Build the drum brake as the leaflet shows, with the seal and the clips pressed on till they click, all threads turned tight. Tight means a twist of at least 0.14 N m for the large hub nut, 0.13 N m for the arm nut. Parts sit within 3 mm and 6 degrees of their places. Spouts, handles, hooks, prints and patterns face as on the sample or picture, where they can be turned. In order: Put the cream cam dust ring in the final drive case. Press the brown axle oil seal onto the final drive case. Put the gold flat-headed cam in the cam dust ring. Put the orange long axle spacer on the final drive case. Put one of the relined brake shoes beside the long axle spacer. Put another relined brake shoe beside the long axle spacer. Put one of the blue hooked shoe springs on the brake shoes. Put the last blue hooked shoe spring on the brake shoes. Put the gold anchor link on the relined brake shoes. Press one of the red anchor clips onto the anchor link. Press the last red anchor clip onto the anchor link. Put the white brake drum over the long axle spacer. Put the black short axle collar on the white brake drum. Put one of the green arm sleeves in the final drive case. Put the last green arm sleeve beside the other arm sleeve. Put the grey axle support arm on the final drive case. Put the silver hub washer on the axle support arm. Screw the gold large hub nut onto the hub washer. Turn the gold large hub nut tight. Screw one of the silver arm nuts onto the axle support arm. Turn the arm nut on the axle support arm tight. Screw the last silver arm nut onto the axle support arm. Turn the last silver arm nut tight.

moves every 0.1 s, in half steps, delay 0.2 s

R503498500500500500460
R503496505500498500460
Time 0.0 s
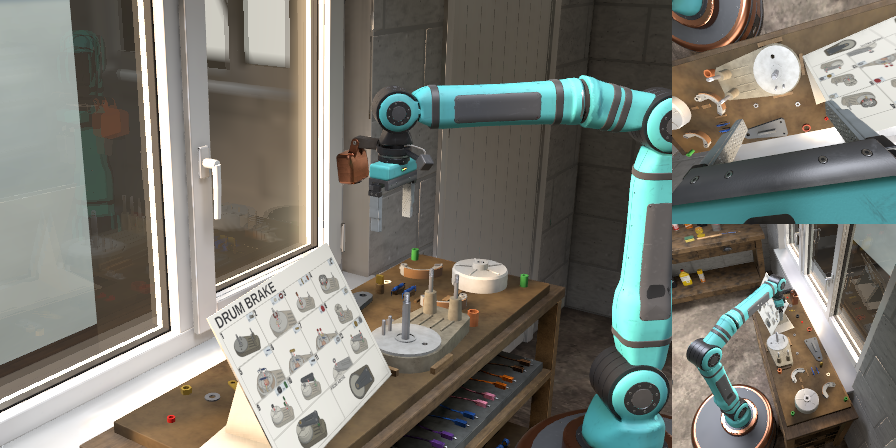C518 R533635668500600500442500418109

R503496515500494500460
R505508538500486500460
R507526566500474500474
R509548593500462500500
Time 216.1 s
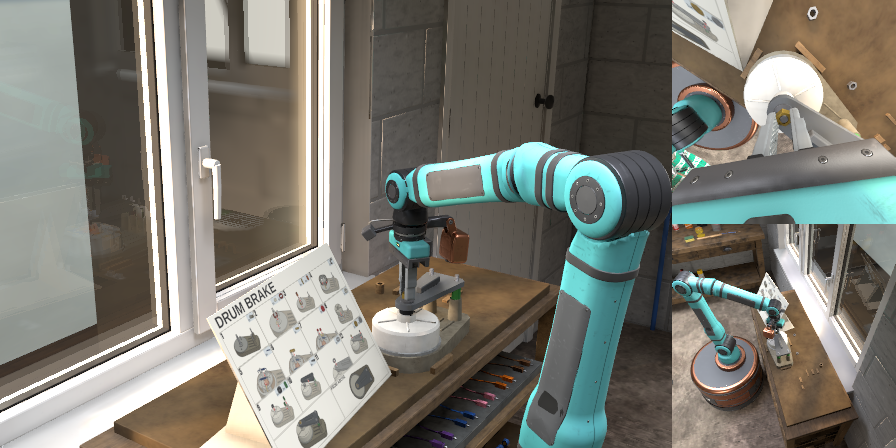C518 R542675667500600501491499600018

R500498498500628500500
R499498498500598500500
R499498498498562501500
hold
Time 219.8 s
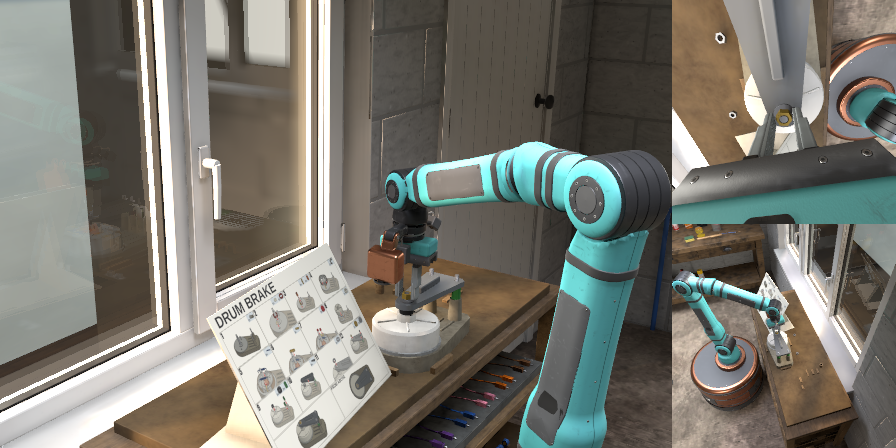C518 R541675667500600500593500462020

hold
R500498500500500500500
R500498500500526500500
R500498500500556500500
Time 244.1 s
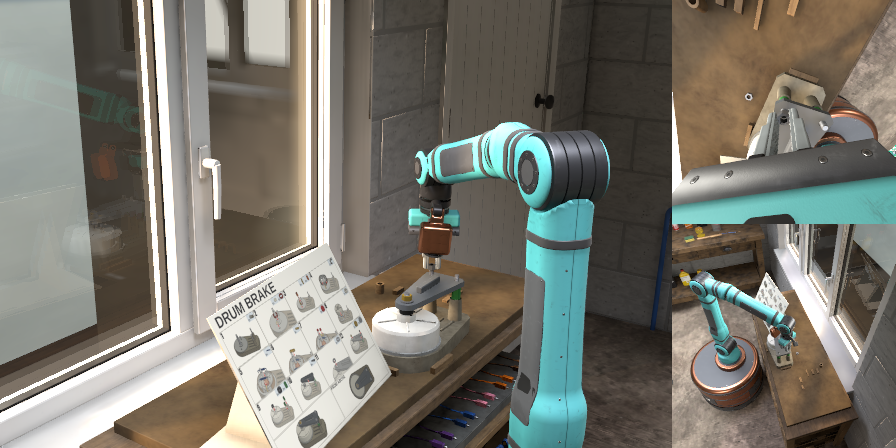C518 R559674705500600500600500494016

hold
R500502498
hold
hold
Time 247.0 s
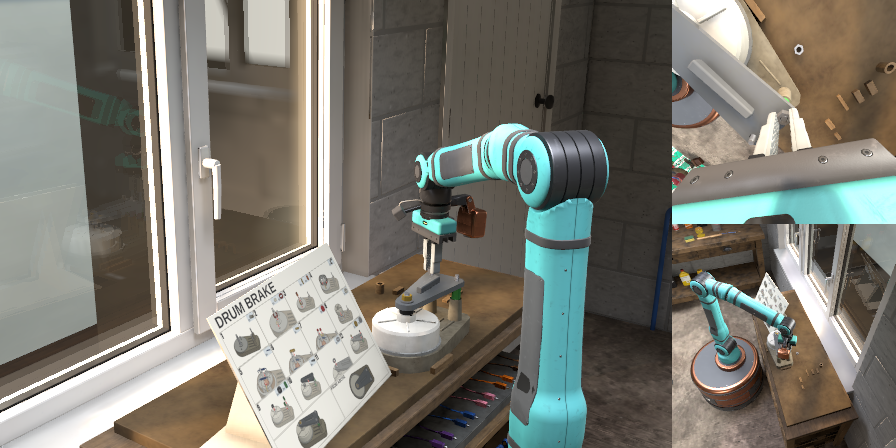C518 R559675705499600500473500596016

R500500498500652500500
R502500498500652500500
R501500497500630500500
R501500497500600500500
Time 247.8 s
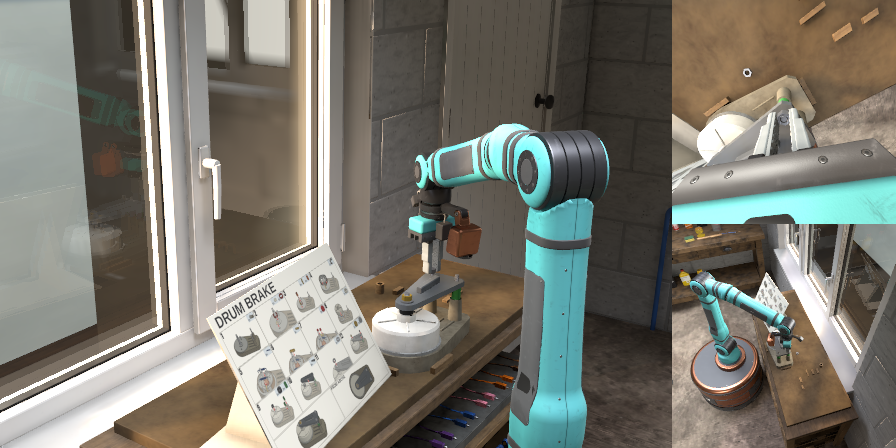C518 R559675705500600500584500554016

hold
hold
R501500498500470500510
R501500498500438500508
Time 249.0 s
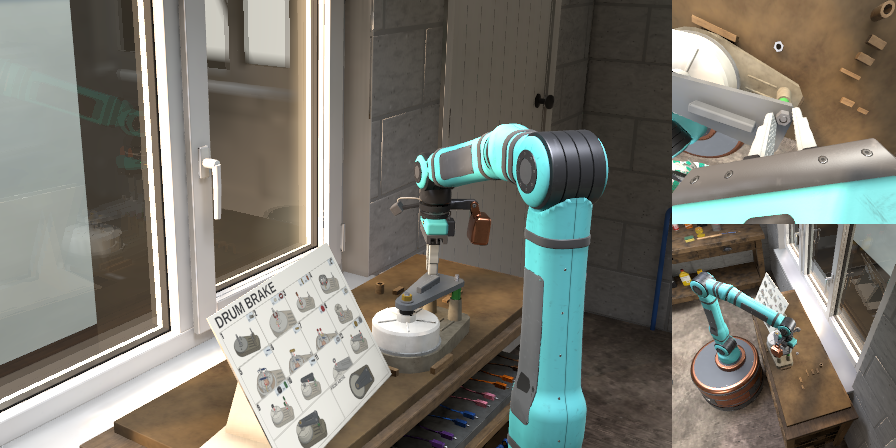C518 R559676706500600499477501597024

R501496498500348500500
R501498498500348500500
R500498497500348500500
R501498497501348502500
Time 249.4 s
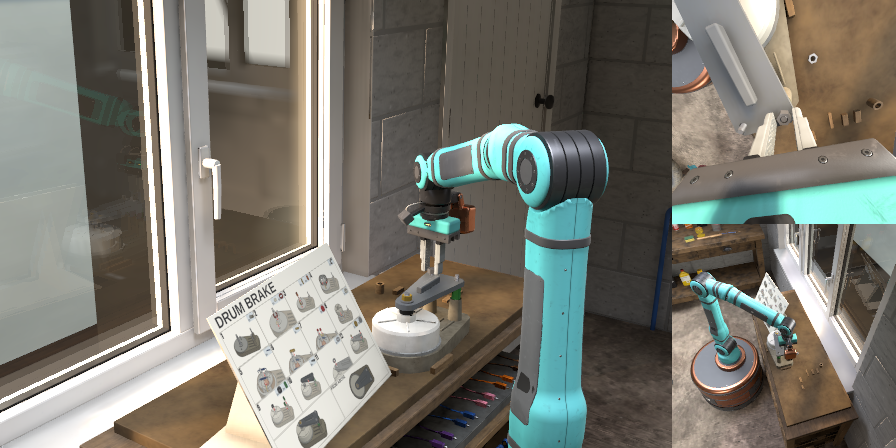C518 R559675705500600499408501539024

R501496498501348502500
R500496498500348502500
R500496498502348500500
R501498498502348501500
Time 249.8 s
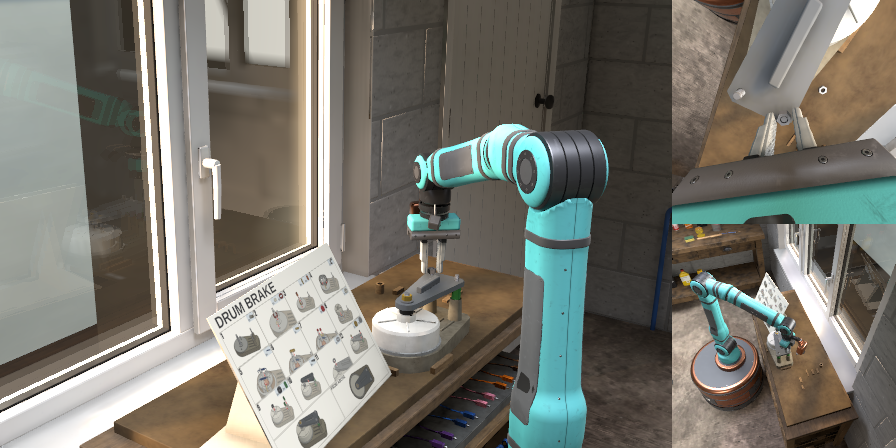C518 R559675705500600500409500458024

R501498498500348500500
R500498497500348500500
R500498497500348500500
R501498497500348500500
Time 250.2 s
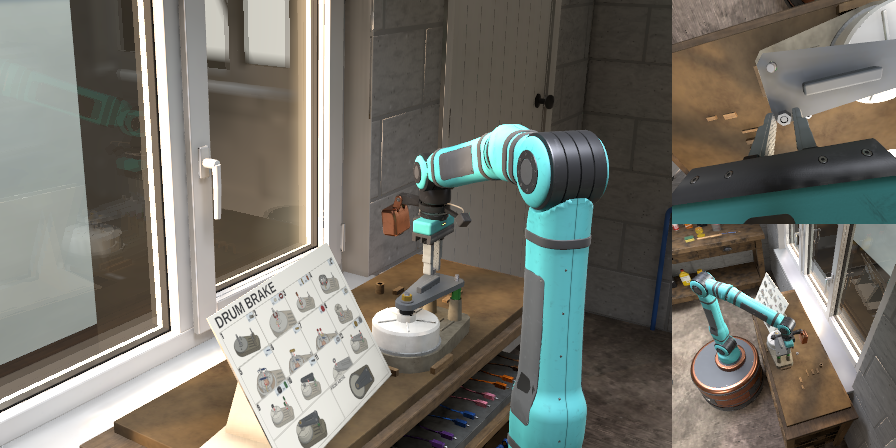C518 R559675705500600500470500404024

R502498498500348500500
R500498498500348500500
R500498498500352500500
R499496497500374500500
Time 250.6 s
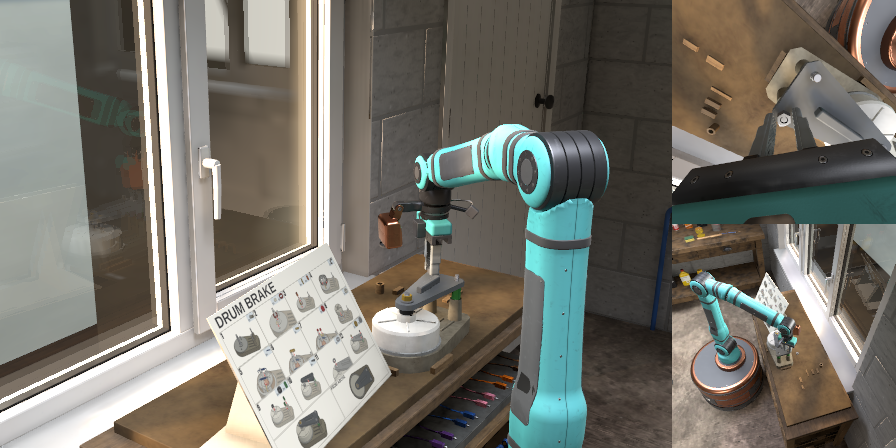C518 R559676705500600500542500409024

R500496497498406499476
R500496497499442499500
hold
hold
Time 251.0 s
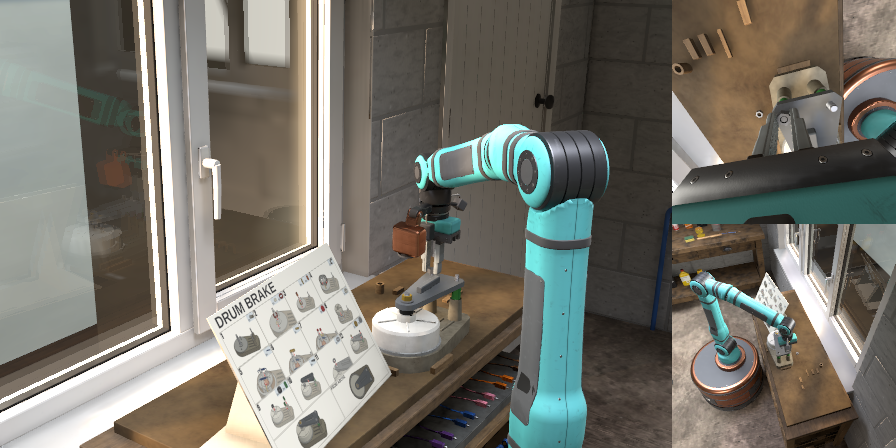C518 R559675705500600500586500450016

R501498497500500500500
R501498497500526500500
R501498497500556500500
R501498497500594500500
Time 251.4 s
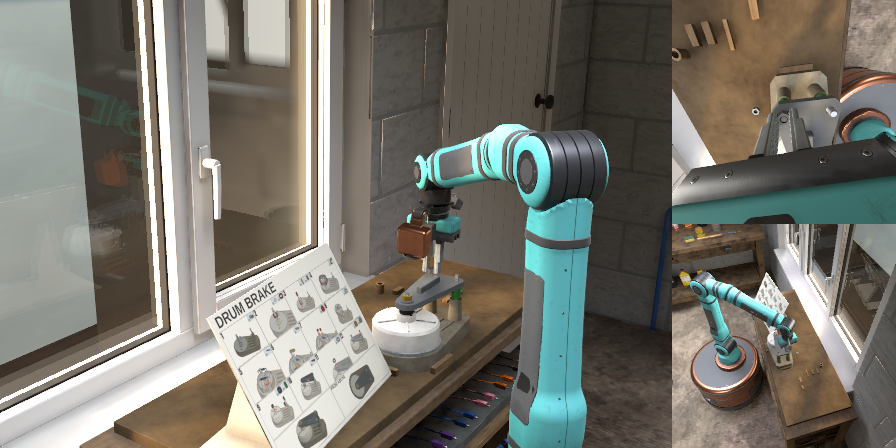C518 R559675705500600500584500446016

R500498497500622500500
R501498499500640500500
R501498498502648501500
R501498498502650501500
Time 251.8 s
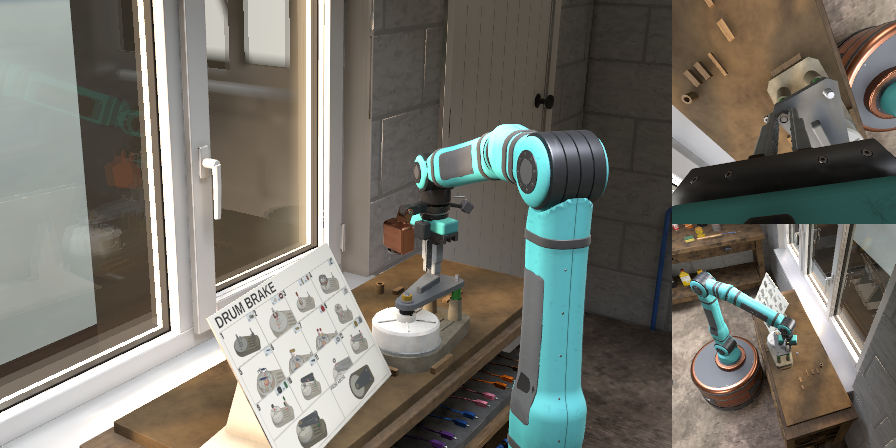C518 R559675705500600500544500410016

R500498498502652500500
R500498498500652500500
R500498498500652500500
R501498497502652499500
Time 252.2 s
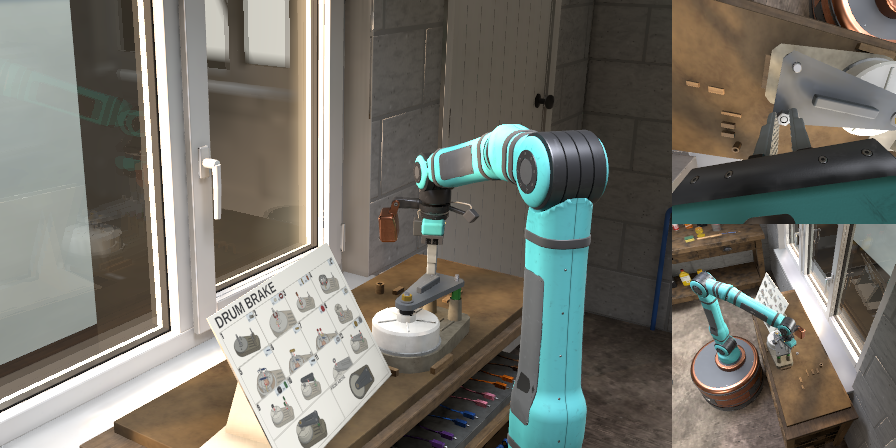C518 R559675705500600500464499407016

R501498497502652499500
R501498499501652499500
R501498498500652500500
R501498498500652500500
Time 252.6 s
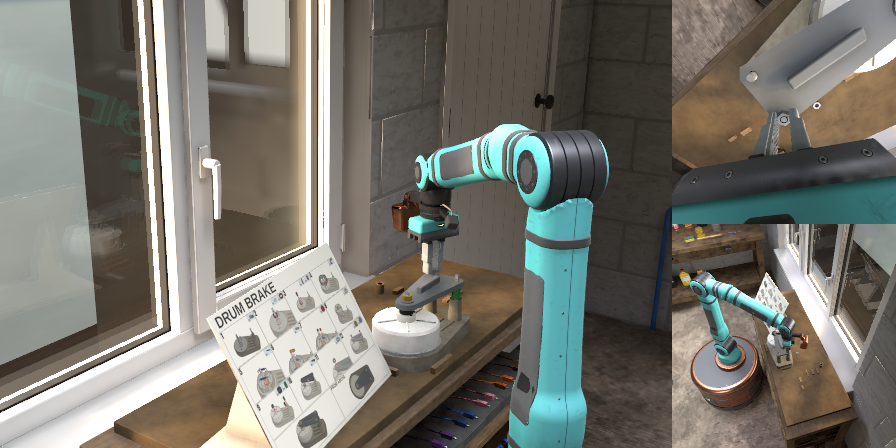C518 R559676705500600500407500464016

R500498498500652500500
R500498498500652500500
R499498498500652500500
R501498497500652500500
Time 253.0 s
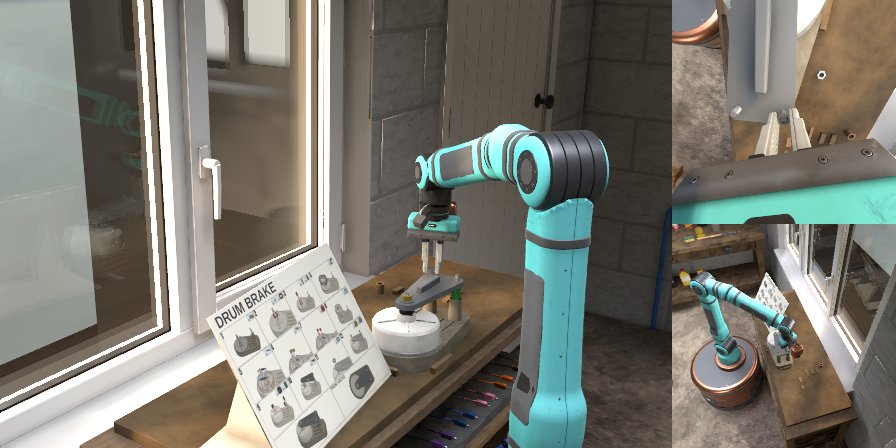C518 R559676705500600500411500545016

R500498497500652500500
R501498498500652500500
R501498498500652500500
R501498498500652500500
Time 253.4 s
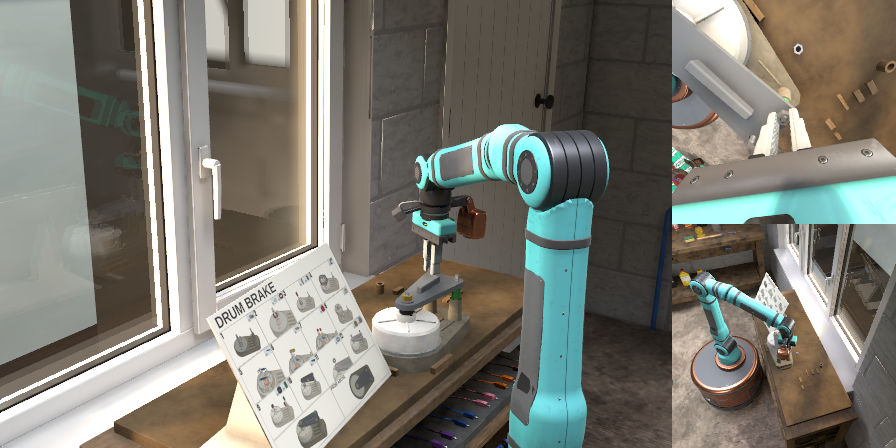C518 R559676705500600500474500596016

R500498498500652500500
R500498498498650500500
R499498498498628501500
R501498497500598500500
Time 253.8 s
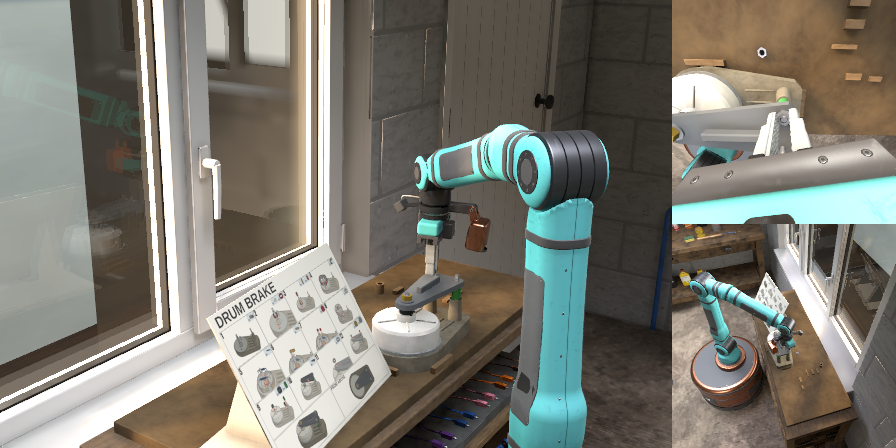C518 R559676705500600500554500584016

R500498497500562500500
hold
hold
hold
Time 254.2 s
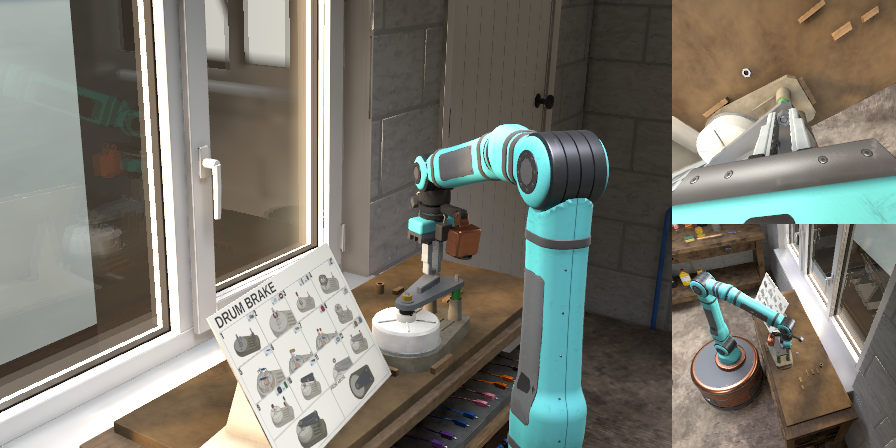C518 R559676705500600500584500554016

R501498498
hold
R501498498500498500510
R501498498500476500507
R501498498500446500500
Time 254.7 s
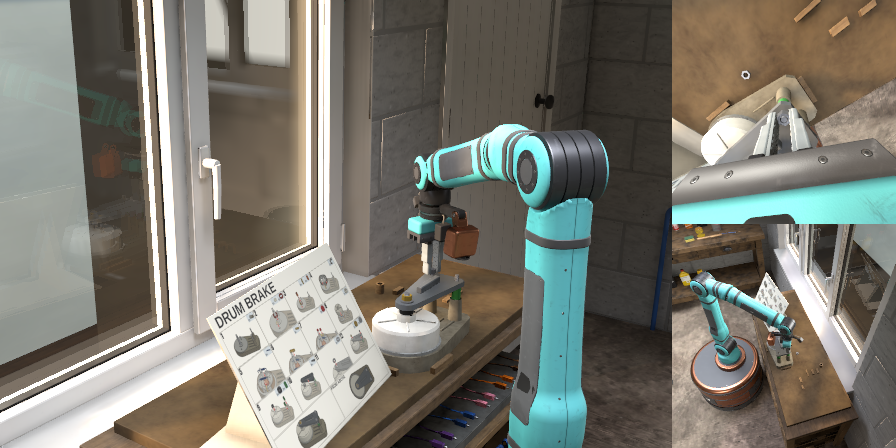C518 R559676705500600500585500552026

R499496497500410500500
R500496497500380500500
R500496497500362500500
R500498497500354500500
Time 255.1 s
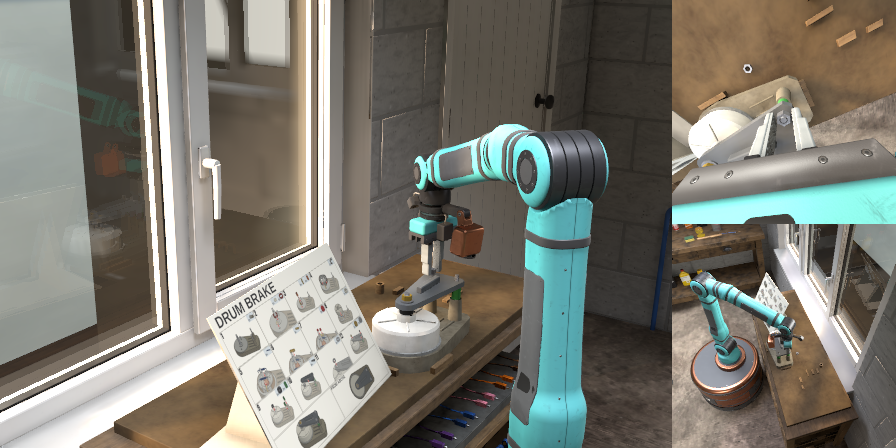C518 R559676705500600500558500581023

R501498497501350502500
R500498498500348502500
R500498498500348500500
R500496498502348500500
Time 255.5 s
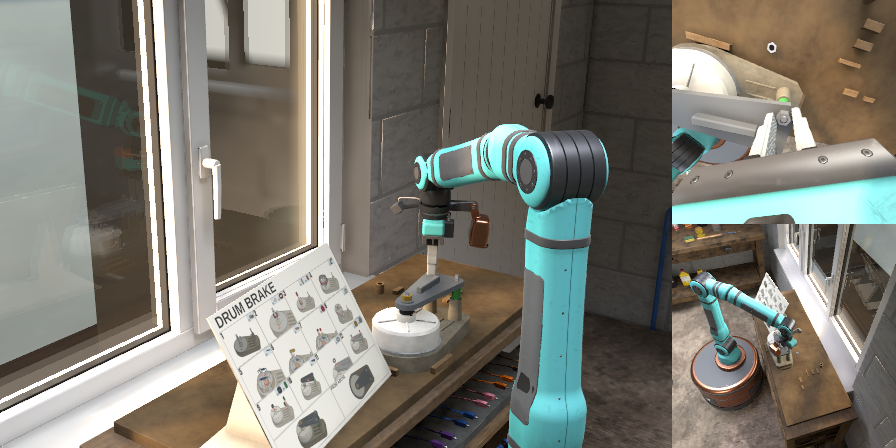C518 R559676705500600500491500600023

R501496498502348501500
R501496496502348501500
R500498497500348500500
R501498497500348500500
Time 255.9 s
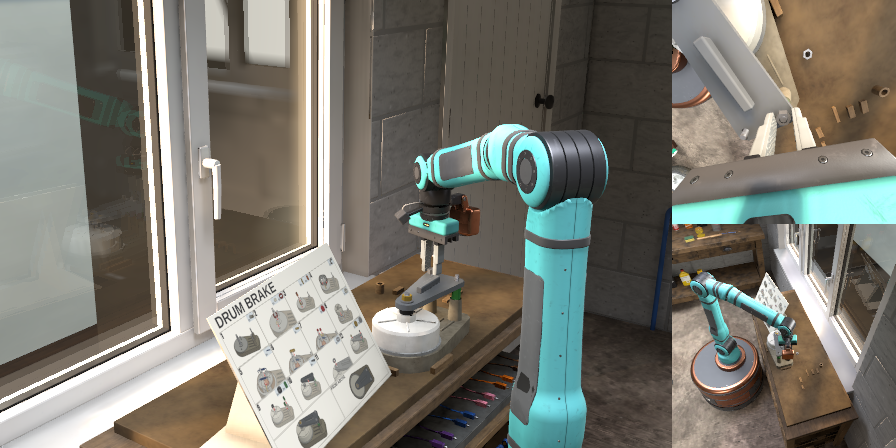C518 R559676706500600500420500561023

R501498497500348500500
R502498498502348500500
R500498498502348500500
R501496498502348501500
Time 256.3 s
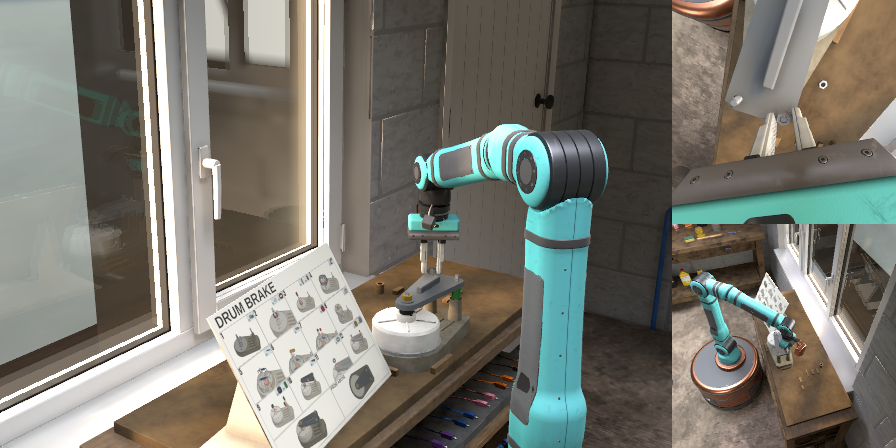C518 R559676705500600499402500482023

R499496497500348500500
R500496497500348500500
R500498497498348501500
R501498497498348501500
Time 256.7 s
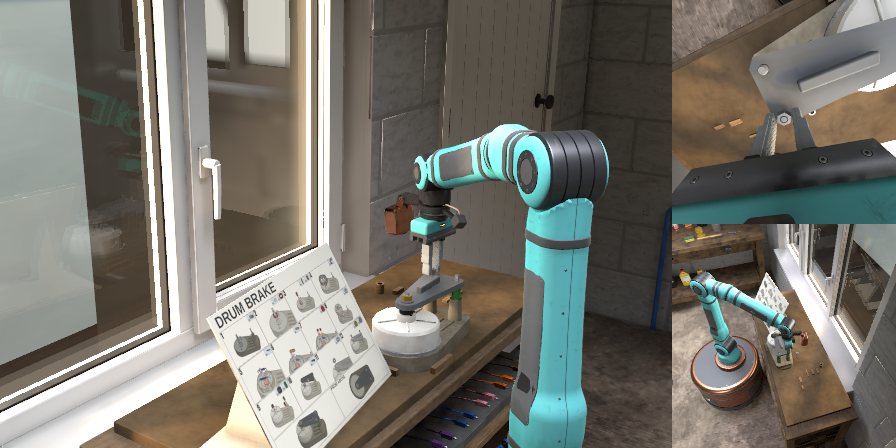C518 R559676705500600500448501415023

R501498498500348500500
R500498498500348500500
R500498498500350500500
R501498498500370500500
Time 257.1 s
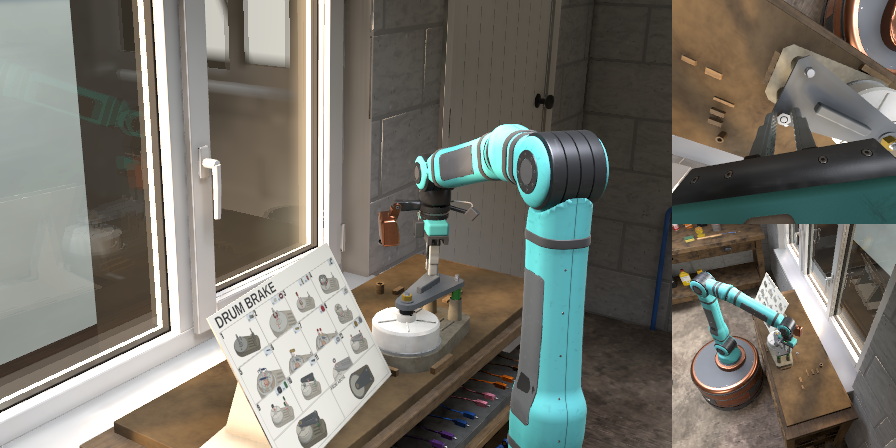C518 R559676705500600500528500404023

R501498498500398500477
R500496497500434500500
hold
hold
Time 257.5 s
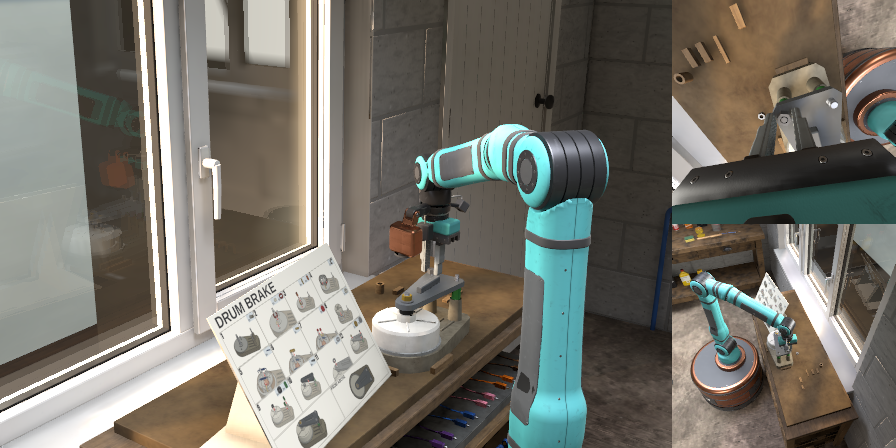C518 R559676705500600500583500444016

hold
R501496497500520500500
R501496497500550500500
R501498497500586500500
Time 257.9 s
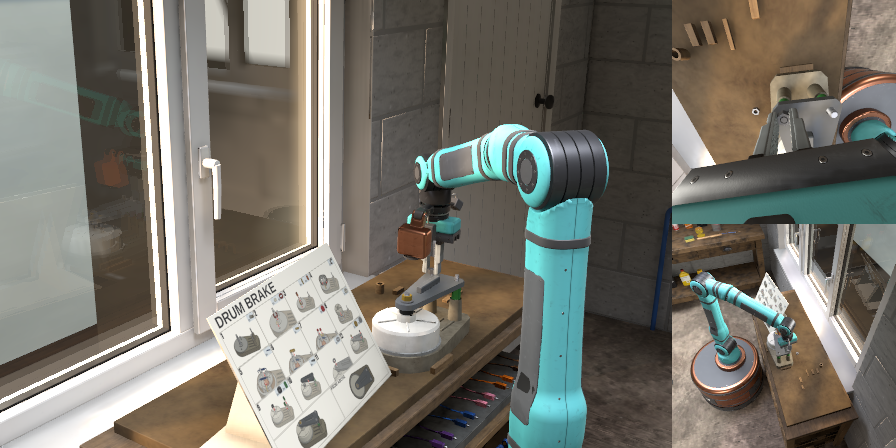C518 R559676705500600500588500452016

R501498497500618500500
R500498497500638500500
R501498498500646500500
R501498498500650500500
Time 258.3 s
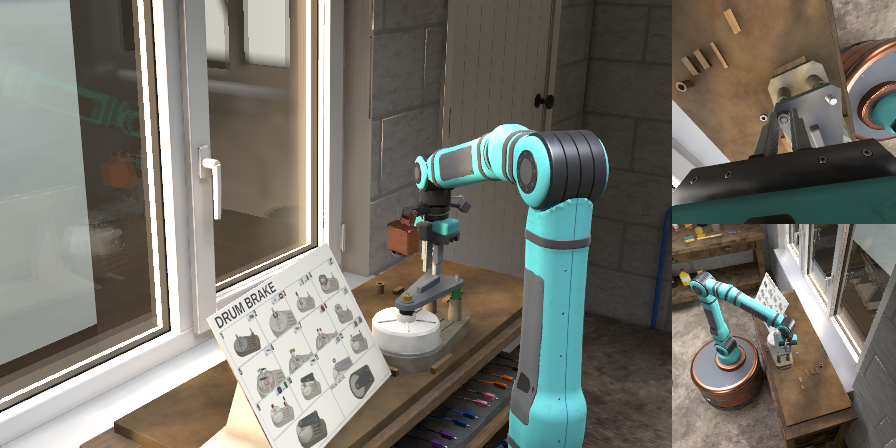C518 R559676705500600500556500417016

R501498498500652500500
R500498498500652500500
R500498498500652500500
R499498498500652500500
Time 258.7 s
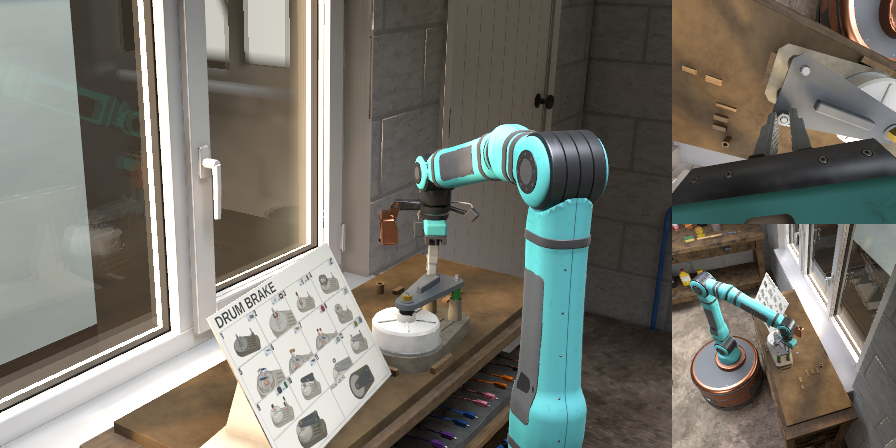C518 R559676705500600500467500405016

R501498497500652500500
R500498497500652500500
R501498498500652500500
R501498498500652500500
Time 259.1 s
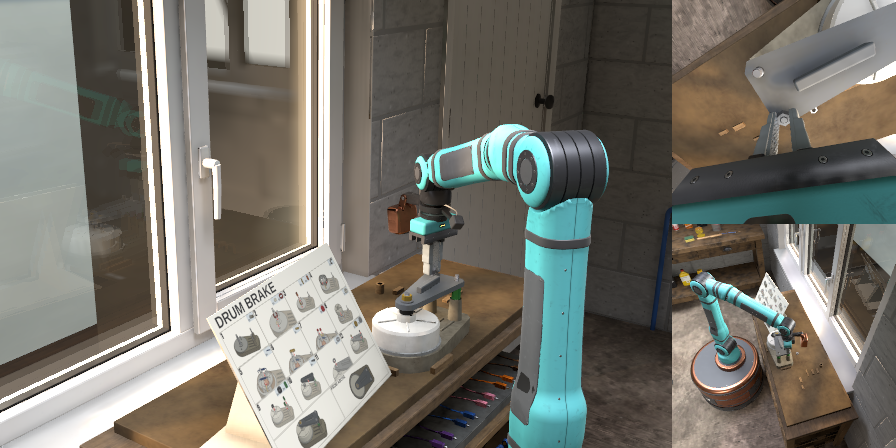C518 R559676705499600500413499451016

R500498498500652500500
R500498498500652500500
R500498498500652500500
R501498497500652500500
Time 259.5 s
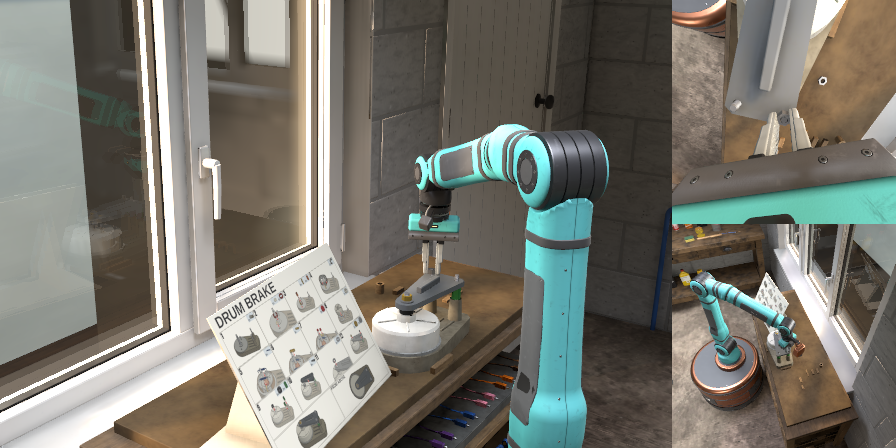C518 R559676705500600500405500532016

R500498497500652500500
R501498499500652500500
R501498498500652500500
R501498498500652500500
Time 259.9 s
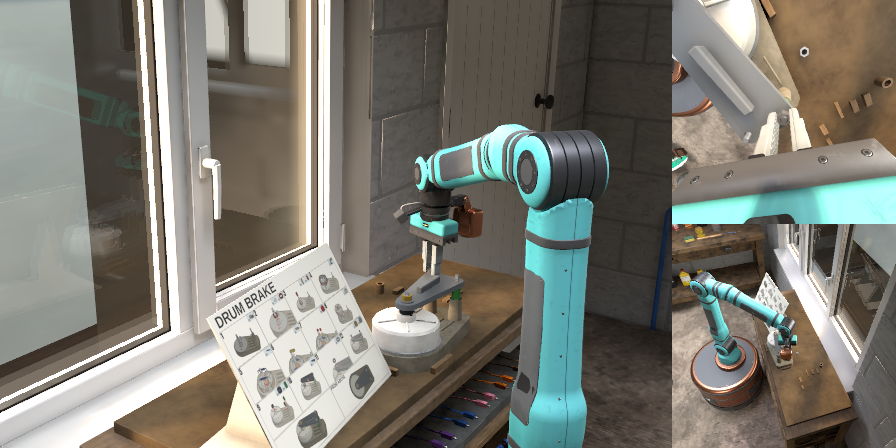C518 R559676705500600500470500595016

R500498498500652500500
R500498498500652500500
R501496497500634500500
R501496497500604500500
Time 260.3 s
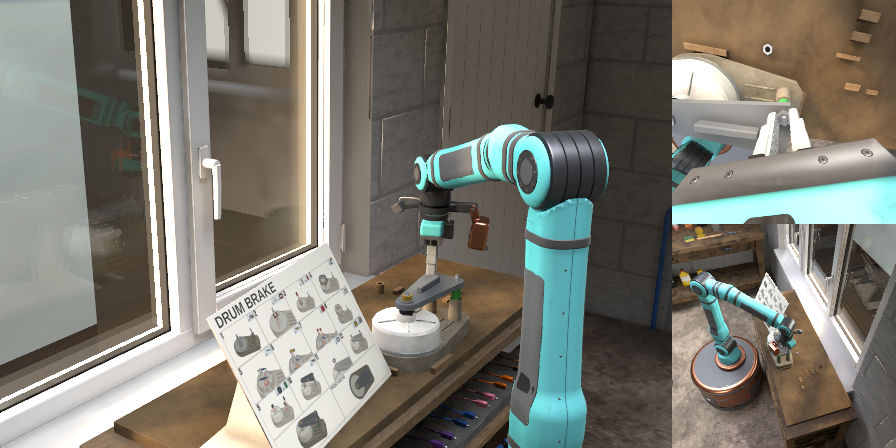C518 R559676705500600500541500591016

R500496497498568501500
hold
R501496498499516502500
hold
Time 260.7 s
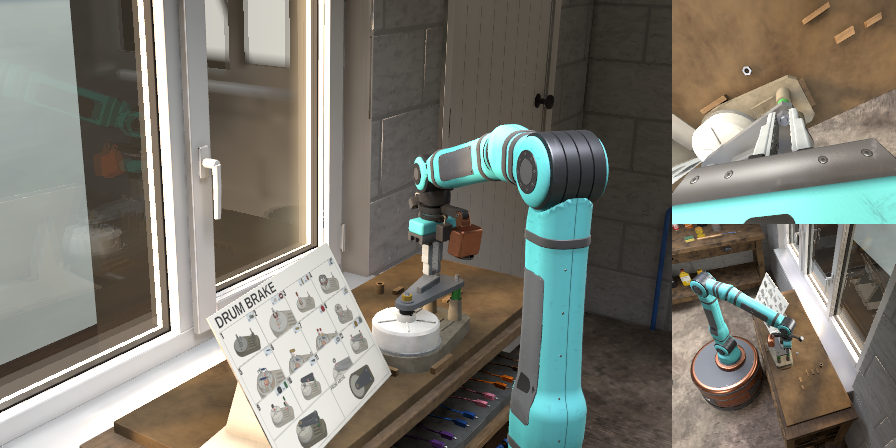C518 R559676705500600500584500554016

hold
hold
R501496498500496500510
R501496498500472500507
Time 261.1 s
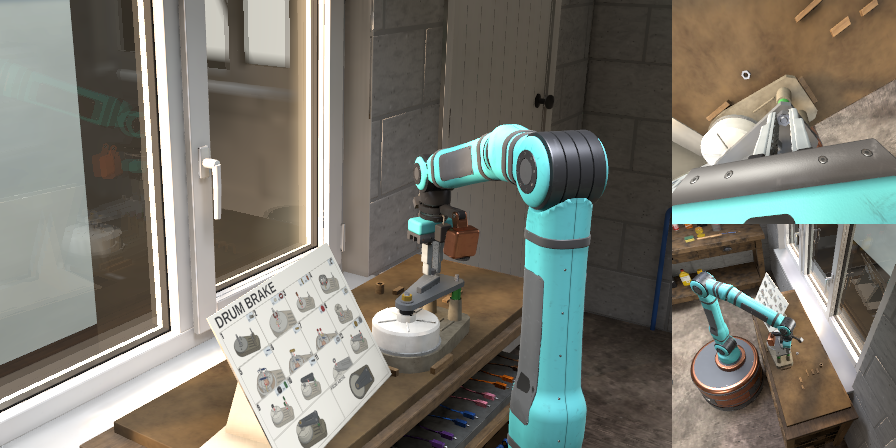C518 R559676705500600500585500552016

R501496498500440500500
R499498497500402500500
R500498497502376501500
R500498497501358501500
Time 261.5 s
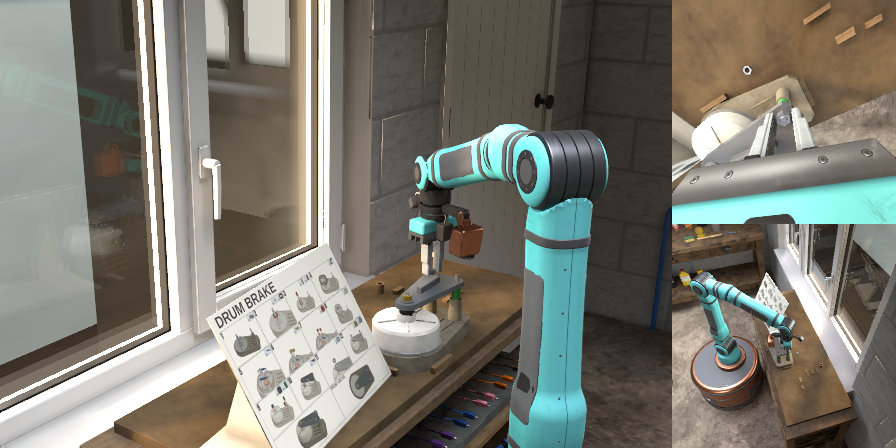C518 R559676706500600500569500572023

R501498497500352500500
R501498497502350499500
R500498498502348500500
R500496498502348500500
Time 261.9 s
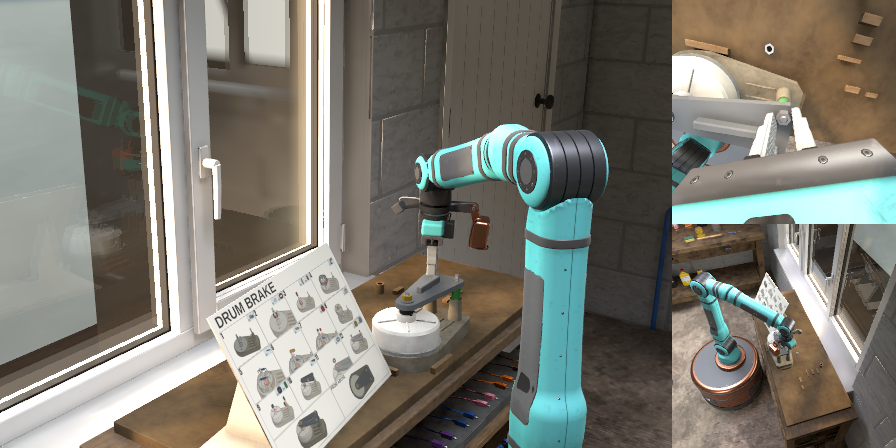C518 R559676706500600500498500600023

R501496496500348500500
R501498498500348500500
R500498497500348500500
R500498497501348502500
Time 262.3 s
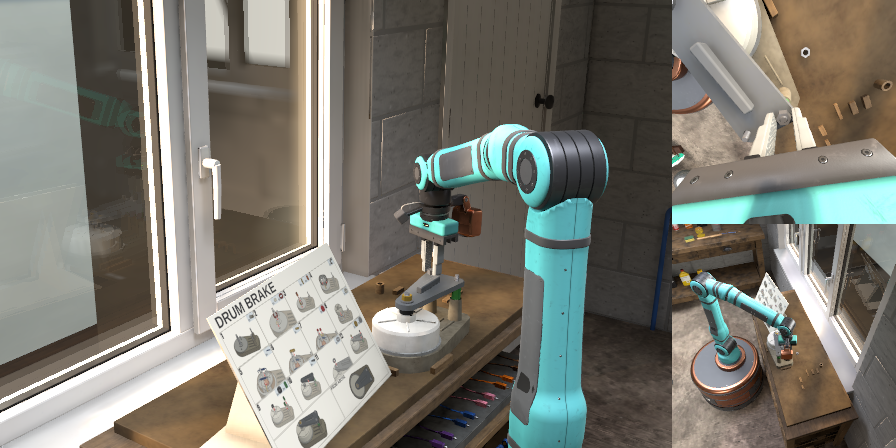C518 R559676705500600500424500565023

R501496497501348502500
R501496498501348502500
R500498498500348500500
R500498498502348500500
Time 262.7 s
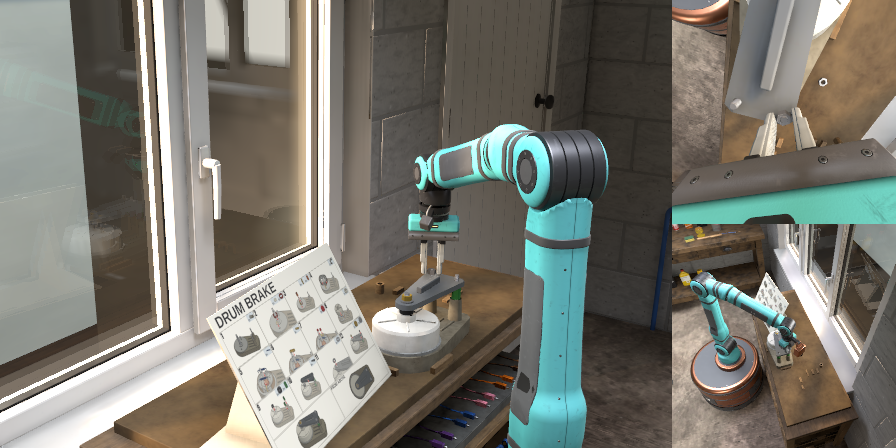C518 R559676705500600500401500488023

R501498498502348501500
R502496497502348501500
R500498497500348500500
R500498497500348500500
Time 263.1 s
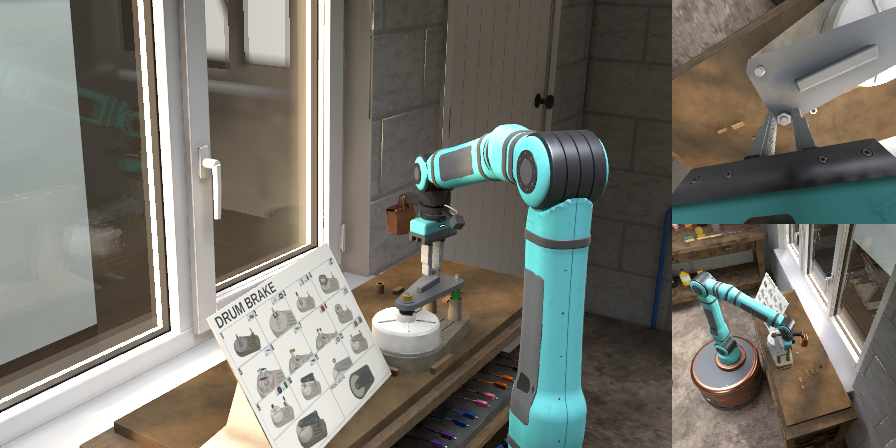C518 R559676705500600500442500418023

R499498498500348500500
R502498498500348500500
R500496498500348500500
R500496498500352500500
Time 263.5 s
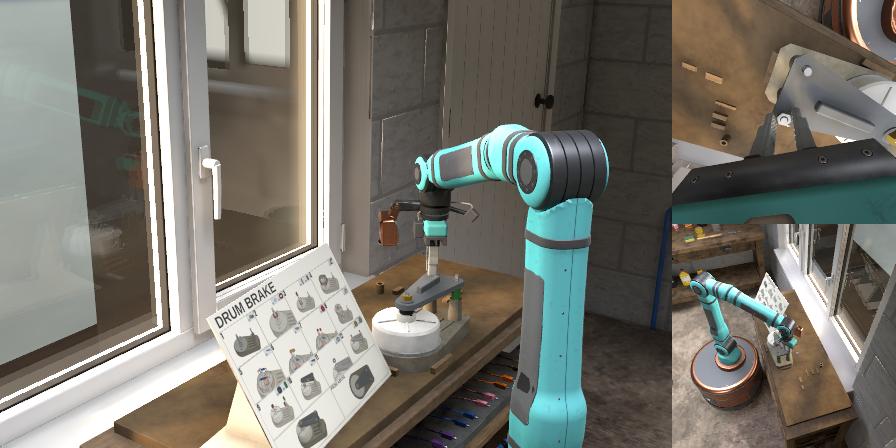C518 R559676705500600500522500402023

R501496498500374500500
R501498498500406500477
R500498497500442500500
hold
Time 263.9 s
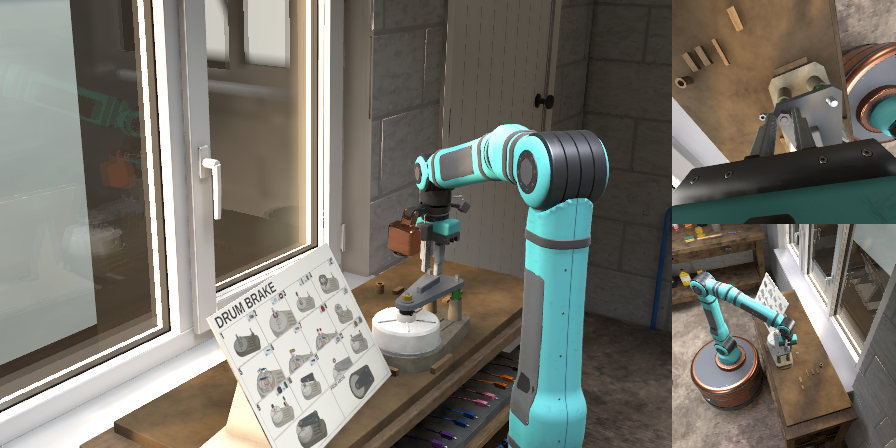C518 R559676705499600500581501441017

hold
R501498497500500500500
R501498497500526500500
R501498497500556500500
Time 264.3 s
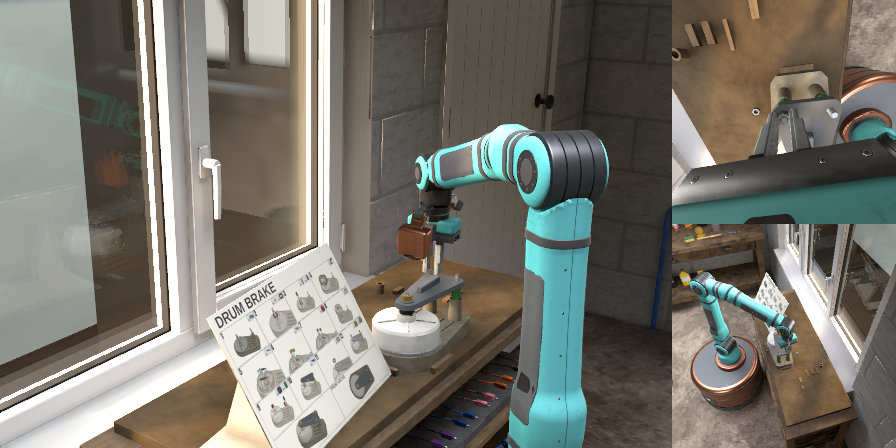C518 R559676705500600500588500452016

R501498497500594500500
R500498497500622500500
R500498497500640500500
R500498497500648500500
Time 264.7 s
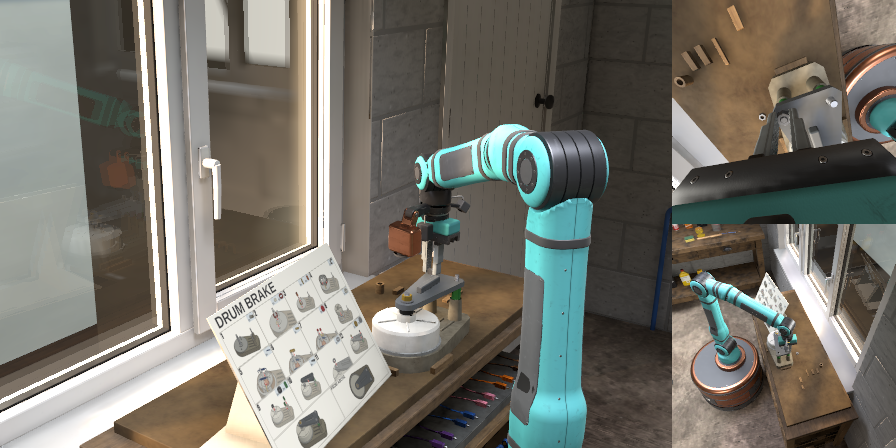C518 R559676705500600500561500420016

R499498497500650500500
R500498498500652500500
R500498498500652500500
R500498498500652500500
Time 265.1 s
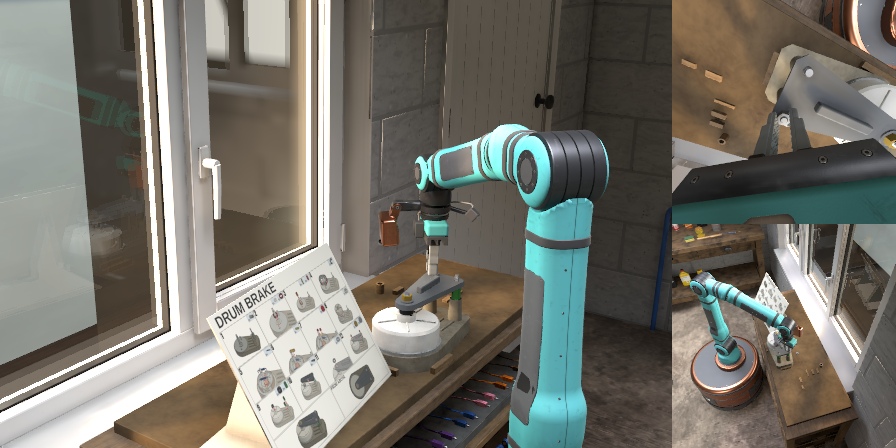C518 R559676705500600500484500401016

R499498498500652500500
R499498498500652500500
R500498497500652500500
R501498498500652500500
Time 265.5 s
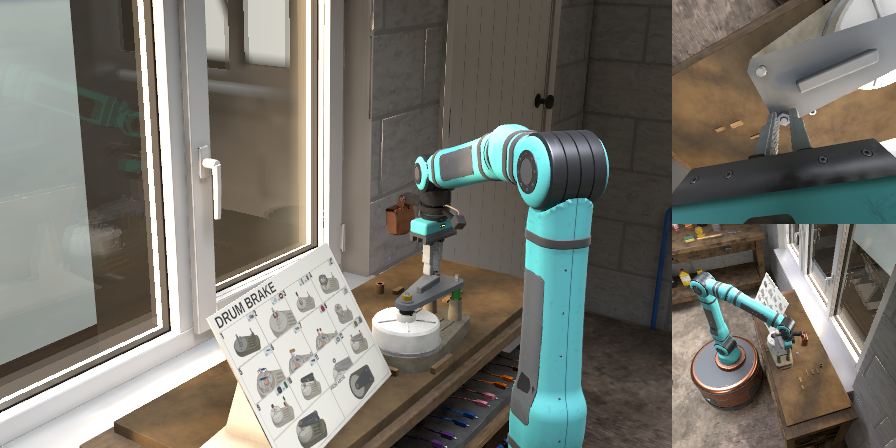C518 R559676705500600500416500446016

R501498498500652500500
R500498498500652500500
R500498498500652500500
R499498498500652500500
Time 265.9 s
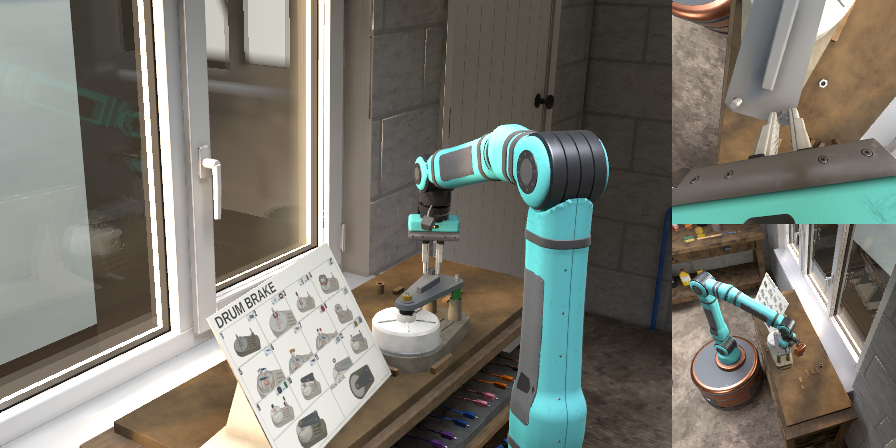C518 R559676705500600500403500526016

R502498499500652500500
R502498499500652500500
R501498498500652500500
R501498498500652500500
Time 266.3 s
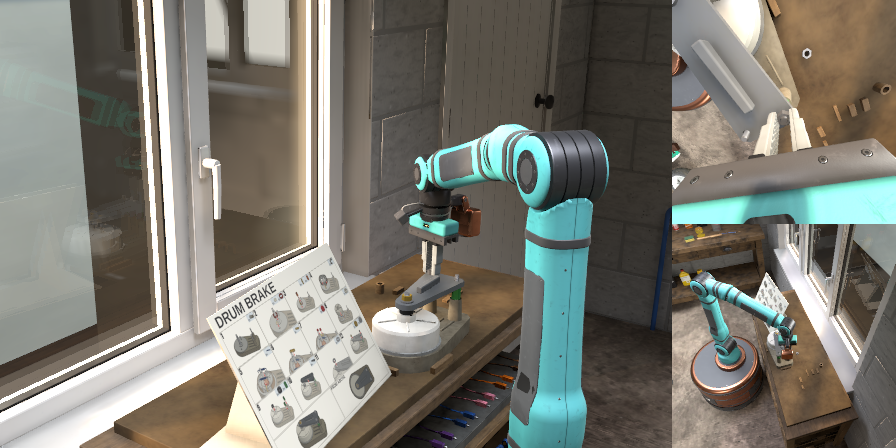C518 R559676705500600500454500589016

R501498498500652500500
R500498498500652500500
R502498498500650500500
R501498497500628500500
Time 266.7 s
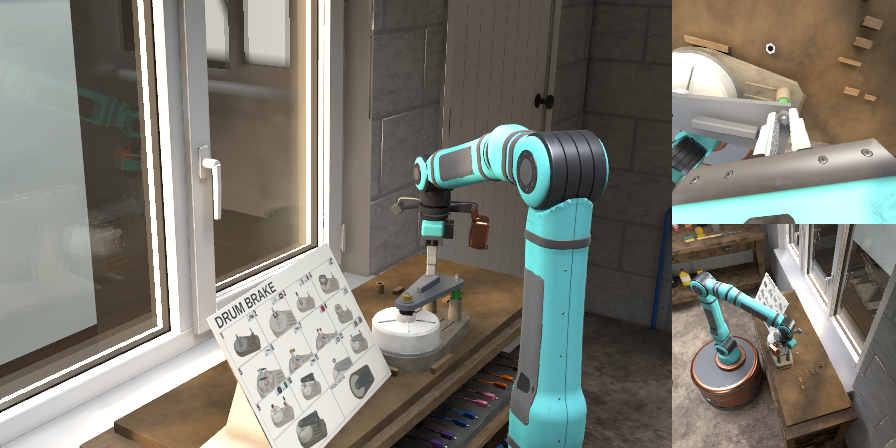C518 R559676705500600500535500594016

R501498497500598500500
R500498497500562500500
hold
hold
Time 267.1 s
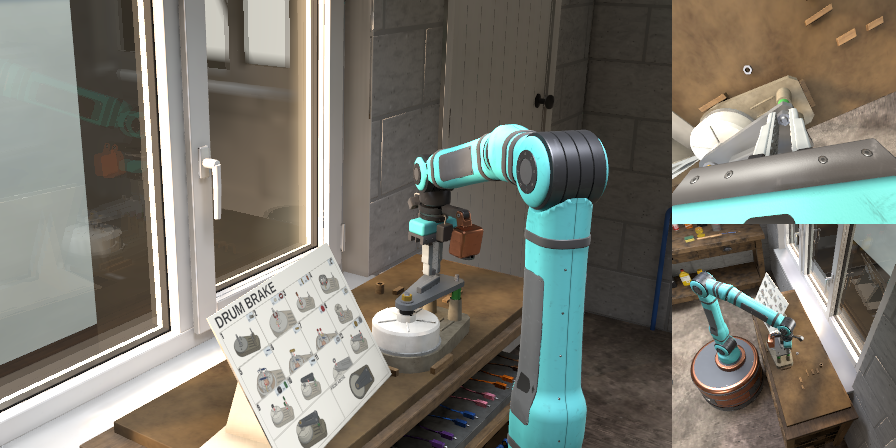C518 R559676705500600500582500557016

R501498498
hold
hold
R501498498500472500510
R501498498500442500508
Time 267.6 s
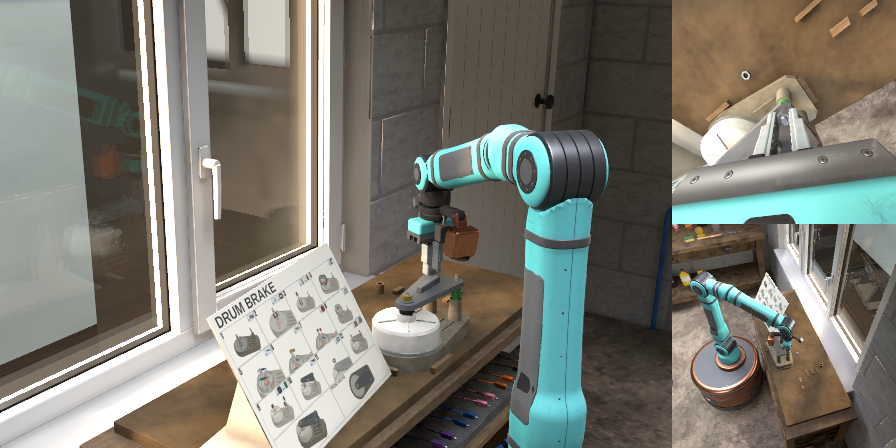C518 R559676705500600500585500552016

R501498498500404500500
R500498497500380500500
R500498497500364500500
R501498497500358500500
